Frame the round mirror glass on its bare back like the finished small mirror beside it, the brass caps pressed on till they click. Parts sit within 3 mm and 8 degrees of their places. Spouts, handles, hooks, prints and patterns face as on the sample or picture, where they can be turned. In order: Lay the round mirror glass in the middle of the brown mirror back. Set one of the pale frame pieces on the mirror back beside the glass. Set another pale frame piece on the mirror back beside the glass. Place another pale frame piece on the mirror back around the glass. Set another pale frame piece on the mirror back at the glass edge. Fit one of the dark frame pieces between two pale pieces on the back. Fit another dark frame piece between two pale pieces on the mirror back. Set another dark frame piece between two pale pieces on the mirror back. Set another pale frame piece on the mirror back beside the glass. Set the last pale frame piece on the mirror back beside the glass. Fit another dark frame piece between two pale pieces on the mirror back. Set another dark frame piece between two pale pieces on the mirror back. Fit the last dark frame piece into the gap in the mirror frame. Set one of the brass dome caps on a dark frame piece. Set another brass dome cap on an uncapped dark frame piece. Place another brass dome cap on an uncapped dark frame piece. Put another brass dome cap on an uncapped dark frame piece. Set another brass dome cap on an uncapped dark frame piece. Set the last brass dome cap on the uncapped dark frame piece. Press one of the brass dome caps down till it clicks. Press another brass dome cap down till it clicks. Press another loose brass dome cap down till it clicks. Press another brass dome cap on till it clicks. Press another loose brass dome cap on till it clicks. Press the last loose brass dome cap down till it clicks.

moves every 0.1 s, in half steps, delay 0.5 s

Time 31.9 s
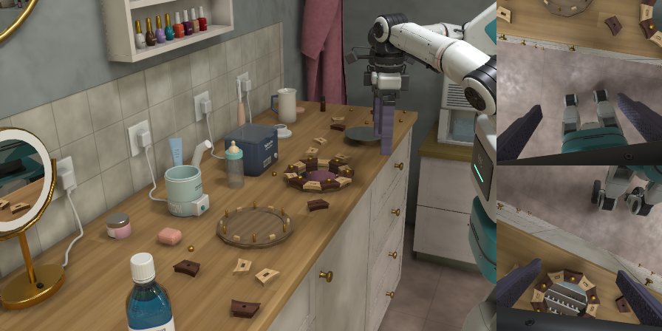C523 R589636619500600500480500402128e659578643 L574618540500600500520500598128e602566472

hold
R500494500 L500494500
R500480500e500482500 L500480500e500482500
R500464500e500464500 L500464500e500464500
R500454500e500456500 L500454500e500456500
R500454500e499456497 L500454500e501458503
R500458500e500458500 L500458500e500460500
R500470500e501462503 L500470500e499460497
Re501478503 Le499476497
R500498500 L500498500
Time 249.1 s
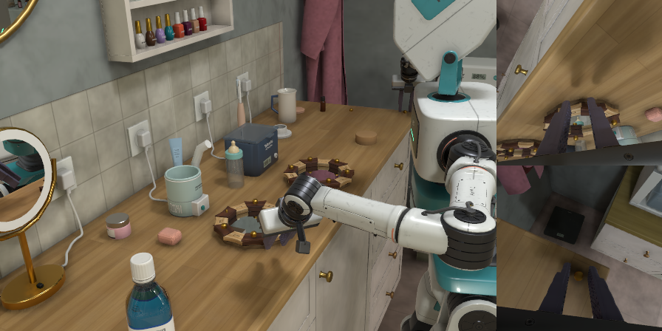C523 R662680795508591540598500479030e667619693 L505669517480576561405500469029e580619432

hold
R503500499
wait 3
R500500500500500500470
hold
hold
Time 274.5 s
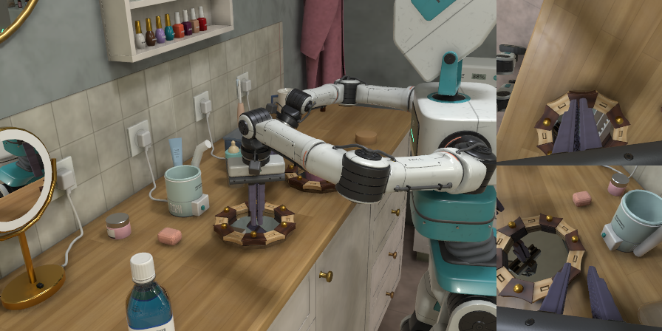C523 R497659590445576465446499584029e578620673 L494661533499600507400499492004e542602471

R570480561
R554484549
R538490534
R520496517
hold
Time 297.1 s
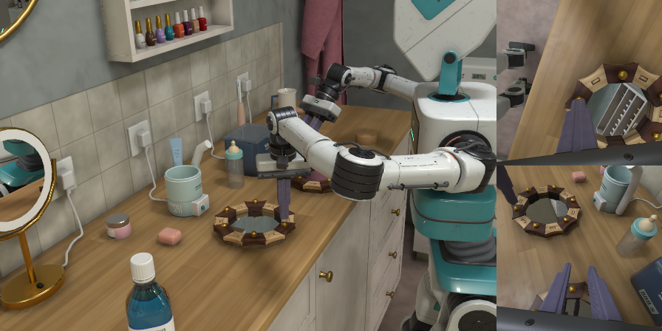C523 R526651616446577465446500584029e610619695 L513667545500599510400500495000e543604469

L500516500
L500522500497500501500
L500530500
L500534500
L500542500
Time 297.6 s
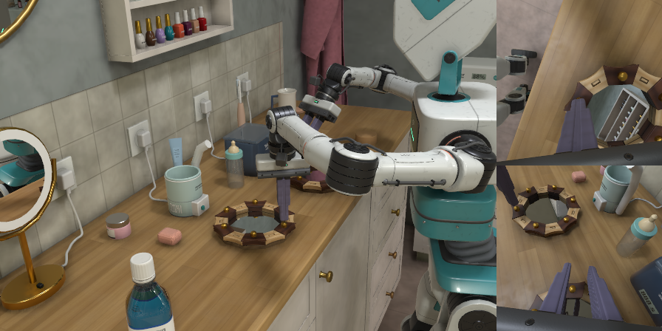C523 R526651616446577465446500584029e610619695 L513668545500600503400500495000e541604473

L500550500
hold
L500552500
hold
hold
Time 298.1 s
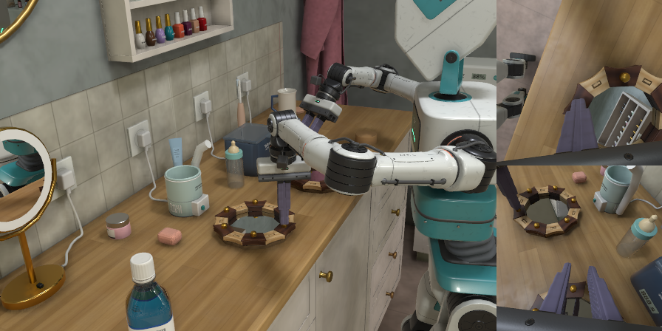C523 R527651616446576465446499584029e610619695 L513671545498600501400498494000e540605475

L500522500e500500500
L497494498
L480478490
L461470480
L438478468
L419492460
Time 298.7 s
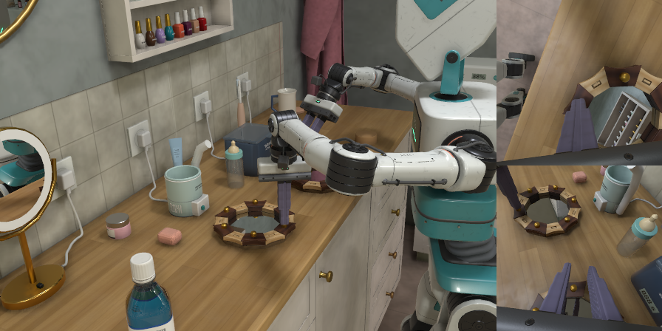C523 R527651616446576465446500584029e610619695 L513671545499600500400499495000e540604475

L426508463
L449518472
L474522486
L490524496
L500530500
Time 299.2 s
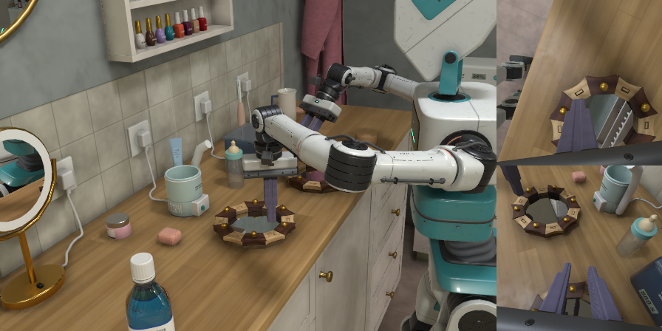C523 R526651616446577465446500584029e610619695 L502666540500600500400500495000e540603475

L500536500
L501544498
L501552498
L501552498
hold
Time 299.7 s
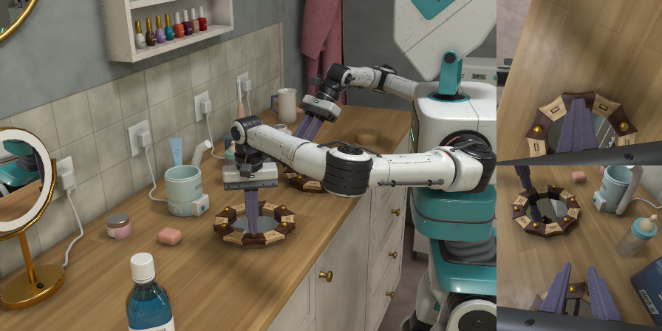C523 R526651616446577465446500584029e610619695 L493671535500600500400500495000e539606476

hold
L500522500
L497494501
L483478513
L462470526
L441480541
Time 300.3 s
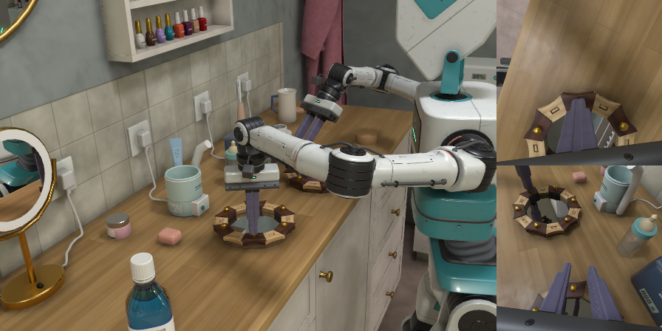C523 R527651616446576465446499584029e610619695 L493671535498600501400498495000e539607475

L423494551
L432508544
L451516533
L476522516
L492524505
